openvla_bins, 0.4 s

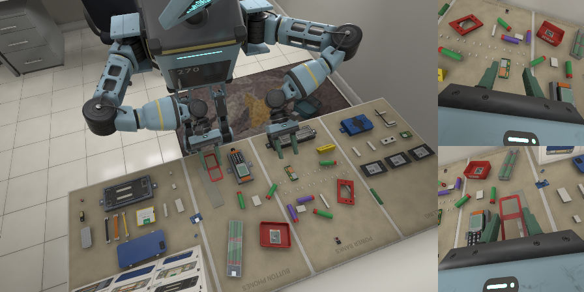R -24 68 874, 28 96 9, -94 29 -15, 46. L 258 28 889, 27 96 9, -95 28 -13, 50. Camera 869, -3 -52 -85

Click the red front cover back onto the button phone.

191 113 143 129 130 129 85 157 127 127 127 128 128 116
